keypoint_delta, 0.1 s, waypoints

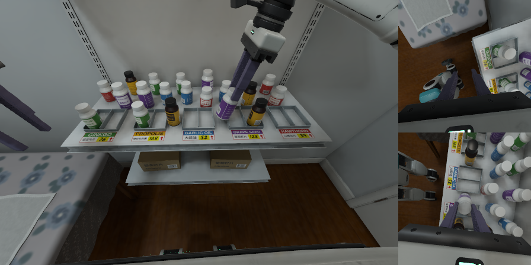R 109 224 371, -23 97 1, -1 -2 100, 39. L -368 219 188, 12 99 -2, 16 0 99, 44. Base. Head -3 48. Camera 350, 0 74 67, 100 0 0

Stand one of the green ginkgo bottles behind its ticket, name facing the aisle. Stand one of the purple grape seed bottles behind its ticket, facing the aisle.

R510502500490496512490497489 L499500501502500499501500499 B500500500 E500500
